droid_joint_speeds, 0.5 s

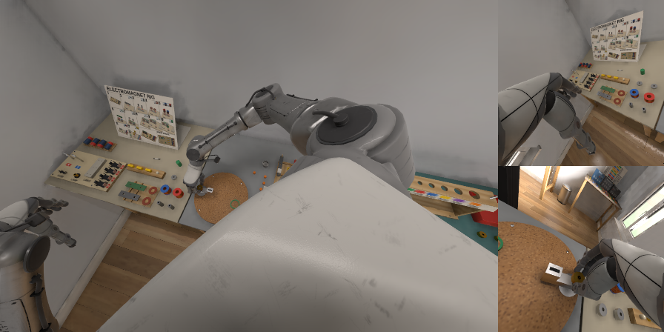R joints 50 39 -84 89 97 -41 -65, 506 -94 68, 0 0 -100, -32 95 0, 20, tips 16 32 134, 26 68 136, 7 69 135, -11 47 60. L joints 19 30 -20 144 19 -115 43, 498 235 392, 0 0 -100, -100 0 0, 104, tips 9 10 133, 25 -112 135, 6 -113 135, -11 -113 131. Torso joints 939. Base. Head -44 60. Camera 104 -46 841, 36 -35 -87, -69 -72 0

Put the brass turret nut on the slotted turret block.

[-0.54, 0.09, 0.28, 0.34, -1.68, 0.29, 2.09, 0.95, 0.000, 0.001, 0.000, 0.000, 0.000, 0.001, 0.000, 0.000, 0.001, 0.000, 0.000, 0.000, 0.00, 0.00, 0.00, 0.00, 0.00, 0.00, 0.00, 0.00, 0.000, 0.000, 0.000, 0.000, 0.000, 0.000, 0.000, 0.000, 0.000, 0.000, 0.000, 0.000, -0.002, 0.000, 0.000, 0.000, 0.00, 0.00]
